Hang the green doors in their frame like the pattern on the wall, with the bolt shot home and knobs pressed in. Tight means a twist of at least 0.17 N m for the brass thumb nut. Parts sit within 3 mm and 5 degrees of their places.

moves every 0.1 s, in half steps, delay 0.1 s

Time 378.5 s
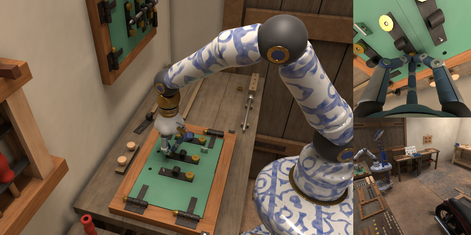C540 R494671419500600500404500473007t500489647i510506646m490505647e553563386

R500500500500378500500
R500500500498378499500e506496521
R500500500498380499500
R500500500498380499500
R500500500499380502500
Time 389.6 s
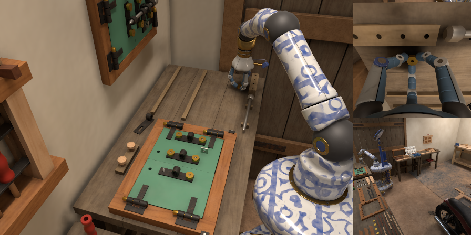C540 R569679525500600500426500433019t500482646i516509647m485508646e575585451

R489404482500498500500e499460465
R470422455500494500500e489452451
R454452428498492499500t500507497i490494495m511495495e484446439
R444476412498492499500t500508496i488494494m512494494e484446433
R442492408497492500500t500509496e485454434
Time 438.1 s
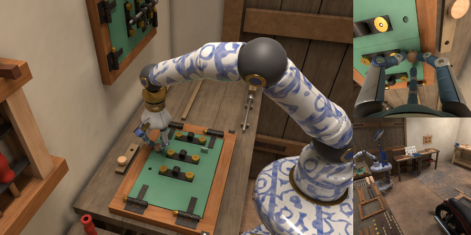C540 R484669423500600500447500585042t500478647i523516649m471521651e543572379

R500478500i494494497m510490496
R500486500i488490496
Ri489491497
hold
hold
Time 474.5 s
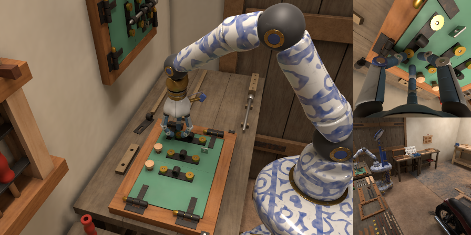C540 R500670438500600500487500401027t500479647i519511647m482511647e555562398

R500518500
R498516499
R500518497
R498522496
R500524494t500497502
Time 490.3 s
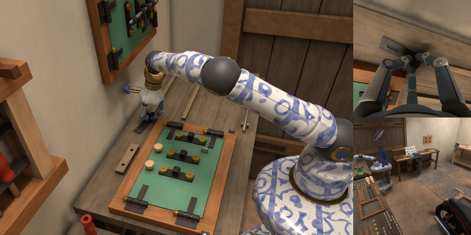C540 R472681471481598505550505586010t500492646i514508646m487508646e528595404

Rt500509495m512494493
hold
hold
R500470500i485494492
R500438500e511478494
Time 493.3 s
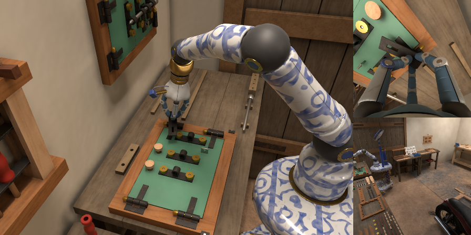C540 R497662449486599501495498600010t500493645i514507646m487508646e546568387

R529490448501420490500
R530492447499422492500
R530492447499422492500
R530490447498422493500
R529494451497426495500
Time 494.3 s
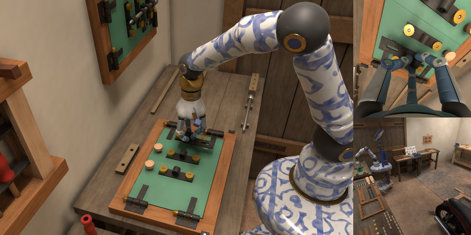C540 R510666426500600493406502533010t500493645i514507646m487507646e560558385

R500506500
hold
hold
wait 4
R501506498498500499500
R501512496
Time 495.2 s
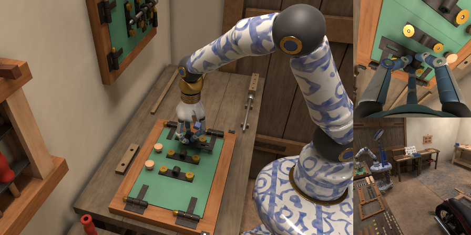C540 R510667426500600493406502533010t500493645i514507646m487507646e560558385

R500516497499502502500
R500516500
R500514500500500500500
R500514500
R500514500
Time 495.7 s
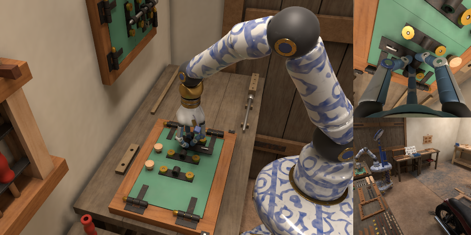C540 R510671426500600492406502533010t500493645i514507646m487507646e558559386

R500512500
R502508501
R502506501
hold
hold
R503504503t500506496i489496494m509494495
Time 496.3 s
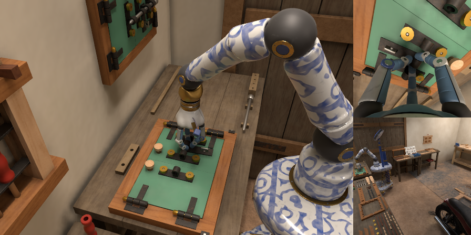C540 R510673426500600493406502533010t500493645i515506646m488508646e557560386

Rt500502499i496499499m503498499
Rt500499500i501500500m499500500
Rt500499500i501501500m498501500
Rt500498500i501501500m496501500
Rt500498500i501501500
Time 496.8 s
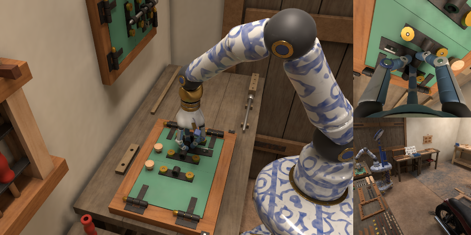C540 R510673426500600493406502533012t500491646i517507647m489509645e556560386

Rt500493500i504503499m491503501
Rt500489500i506505499m487505501
Ri506506499m485505502
Rt500494501i506506501m483505503
Ri507505502m483505504
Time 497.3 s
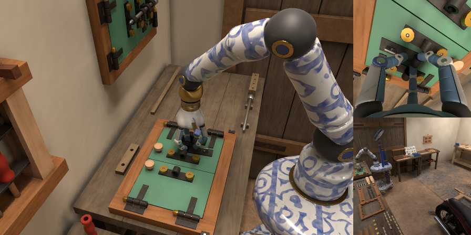C540 R510673426499600493406502533026t500479646i520512645m485512644e557560386

Rm483504504
Rm485502503
Ri506502502m485501503
Ri506501502m488498502
Ri505499501m490497502
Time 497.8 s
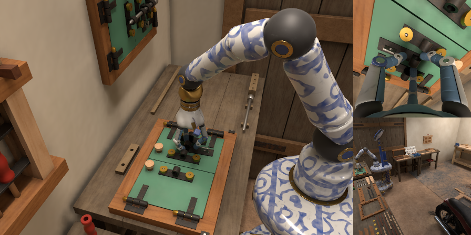C540 R510673426499600493406502533037t500478647i523516647m476517647e556560386

Rm490495502
Ri504498501m491494502
Ri504497501m491493502
Rm492493501
Ri503496501m492492501
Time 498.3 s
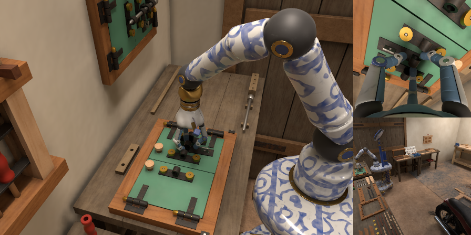C540 R510673426499600493405502533036t500478647i523515647m476517648e556560386

R506490502t500493500i510500500m486496500
R506462502498504499500t500487500i516504500m479499499
R516440512500518497500t500484500i522507499m474502498
R530436529500542494500i516507499m476503498
R540450545499562492500i502503500m491505499
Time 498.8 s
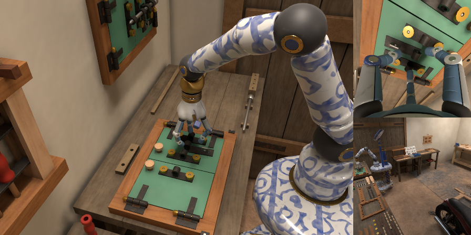C540 R512664427500600493409503541067t500464647i540519647m458516647e561558386

R546474551501572490500i493500500m508503500
R550494552504574490500i491498500m514501501
R550500552504576490500e484508500
R549500553504576490500m507499500
R549500553505576488500
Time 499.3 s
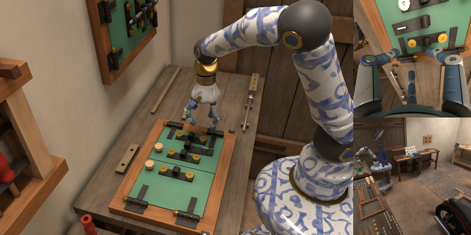C540 R526660442503600493461508592064t500461647i534520647m464520647e562557387

R552500553505576488500
R551500555506576490500
R549500553506576490500
R549500553508574491500e465524512
R550500552508574491500e464528514
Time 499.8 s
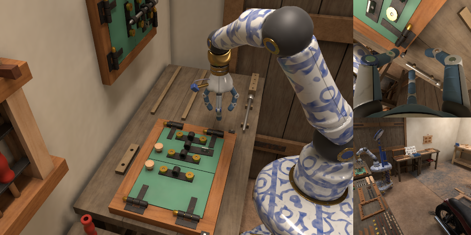C540 R539660455507599493524505597062t500461647i534520647m466519647e556561390

R552498553508576491500e463530521
R551498555508576491500
R551500555509576489500
R550502552511574491500
R550500552511574491500
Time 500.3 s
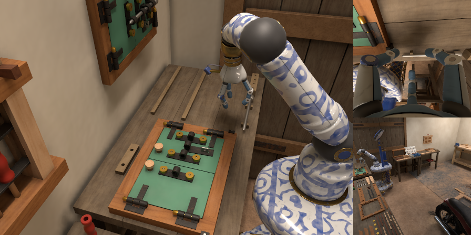C540 R552660469511599493581495558062t500461647i534520647m466519647e547568396

R551500555511576491500
R549500553512576492500
R548508552512574492500
R549524550512570492500e475552553
R540544543511558494500e476554548
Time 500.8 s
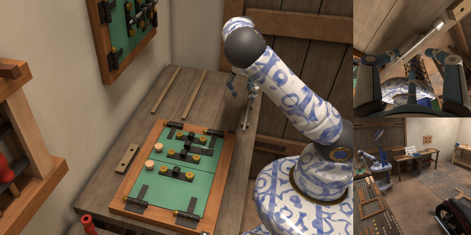C540 R567662485515599494598485485062t500461647i534520647m466519647e539581411

R524560524507534495500
R511560509504514498500
R503544503
R501526498
R500510497
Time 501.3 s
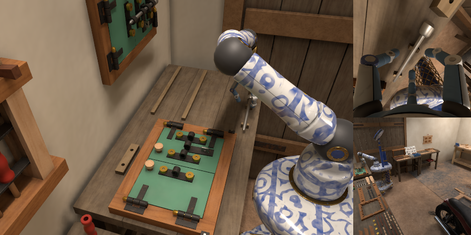C540 R571674488516599495594483469062t500461647i534520647m466519647e536589417

hold
hold
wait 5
Rt500520500
Rt500520501
Rt500521500
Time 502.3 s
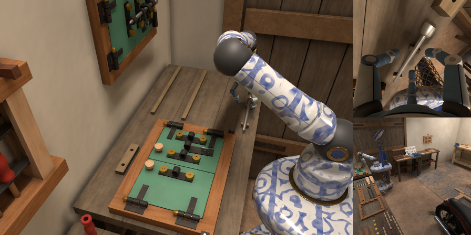C540 R571675488516599495594484469060t500465647i534520647m466519647e536589417

Rt500511499
hold
hold
hold
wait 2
R498512499
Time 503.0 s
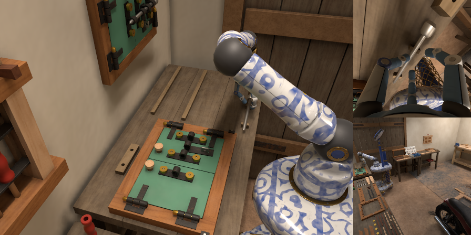C540 R571675488516599495594484470046t500486647i534520647m466519647e536589417

R498524496
R500530497498498499500
R501528498
R497524500
R494516500
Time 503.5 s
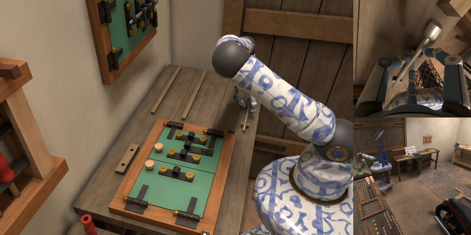C540 R570681487516599494594483470046t500486647i534520647m466519647e535592419

R494506500
R497502500
hold
Ri501499500m499499500
Rt500508498
Rt500512495
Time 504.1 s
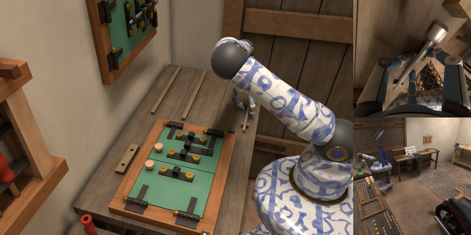C540 R570683487516599495594483470046t500486647i534520647m466520647e535592419

Rt500512494i501498500
Rt500511494m499498500
Rt500510494
Rt500510495i500497500m499497499
Ri500496500m499495499
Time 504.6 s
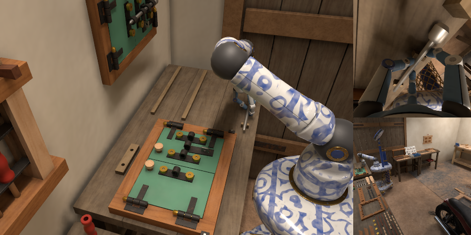C540 R569683487516599495594483470039t500498642i535521647m466521647e535593419

hold
hold
hold
R500488500
R500478500
